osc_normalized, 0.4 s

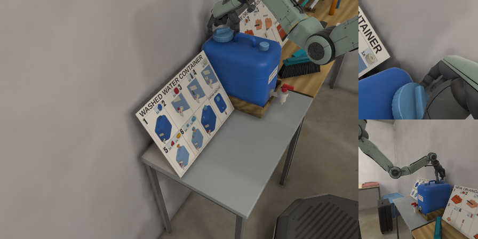R 773 -9 297, 11 -14 -98, 80 60 0, 57, tips 19 5 149, 20 109 150, 8 54 76, -13 52 68. Camera -21 787 935, 59 -38 -71, -62 -77 -10

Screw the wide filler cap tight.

[0.001, -0.003, -0.001, -0.019, -0.006, 0.041, -0.13, -0.001, -0.021, 0.000, 0.000, 0.008, 0.000, 0.000, -0.004, 0.075, 0.000, -0.016, 0.059]
